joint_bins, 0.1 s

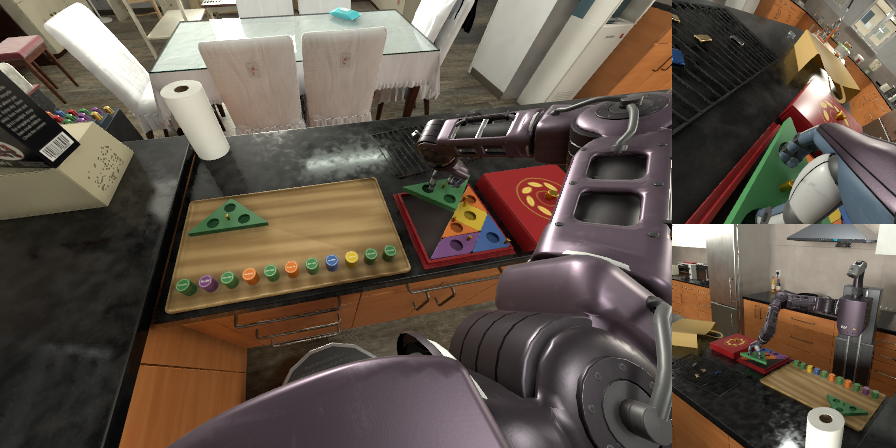R joints 107 62 -136 91 66 -81 130, 458 -460 66, 0 0 -100, -9 -100 0, 48, tips 12 8 104, 20 69 106, 6 69 105, -9 35 47, -18 35 43. Torso joints 666. Base. Head -19 56. Camera 119 -26 545, 53 -18 -83, -32 -95 0

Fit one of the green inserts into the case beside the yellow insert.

127 128 129 127 128 127 129 105 129 128 128 128 128 128 128 128 128 128 128 128 128 128 128 128 128 128 128 128 128
